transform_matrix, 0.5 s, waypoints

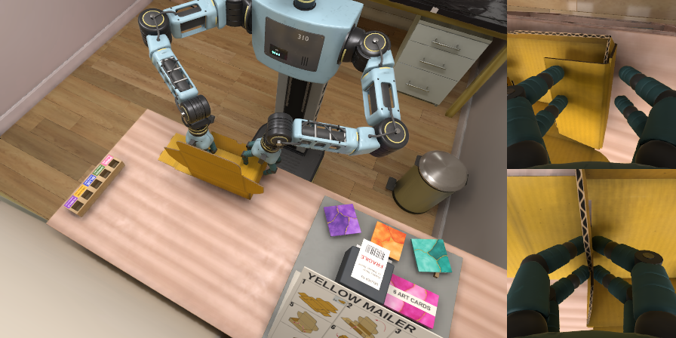R 505 -139 33, 14 1 -99, -6 100 0, 0, tips 19 -8 129, 19 7 128, -19 7 128, -19 -8 128. L 458 55 75, 2 -25 -97, -6 97 -25, 55, tips 19 36 131, 19 -36 131, -19 -36 131, -19 35 131. Base. Camera 888 258 911, -42 -22 -88, -46 89 0
right matrix: -0.989 -0.063 0.135 0.505 -0.062 0.998 0.010 -0.139 -0.136 0.001 -0.991 0.033; gripper: 0.000; thumb: 0.019 -0.008 0.129; index: 0.019 0.007 0.128; middle: -0.019 0.007 0.128; ring: -0.019 -0.008 0.128
left matrix: -0.998 -0.064 0.016 0.458 -0.066 0.965 -0.254 0.055 0.000 -0.254 -0.967 0.075; gripper: 0.055; thumb: 0.019 0.036 0.131; index: 0.019 -0.036 0.131; middle: -0.019 -0.036 0.131; ring: -0.019 0.035 0.131
base: 0.000 0.000 0.000

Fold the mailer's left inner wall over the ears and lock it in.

right matrix: -0.996 -0.062 0.070 0.504 -0.062 0.998 0.004 -0.139 -0.070 0.000 -0.998 0.025; gripper: 0.001; thumb: 0.019 -0.002 0.126; index: 0.019 -0.002 0.124; middle: -0.019 -0.002 0.124; ring: -0.019 0.002 0.124
left matrix: -0.998 -0.064 0.015 0.458 -0.066 0.966 -0.251 0.055 0.001 -0.252 -0.968 0.074; gripper: 0.053; thumb: 0.019 0.036 0.132; index: 0.019 -0.034 0.131; middle: -0.019 -0.034 0.131
